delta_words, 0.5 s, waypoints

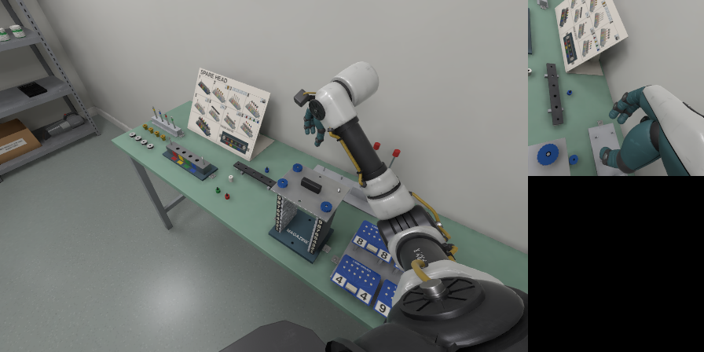R 143 409 562, -1 100 0, -20 0 98, 42, tips 15 18 125, 24 75 126, 6 76 125, -10 40 66, -22 39 60. Base. Head -28 45. Camera 713, 0 71 70, 100 0 0

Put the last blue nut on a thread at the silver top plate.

R right 1 down 1 away 1 open 1t500500500i500500500m500500500r500500500l500500500 B497437568
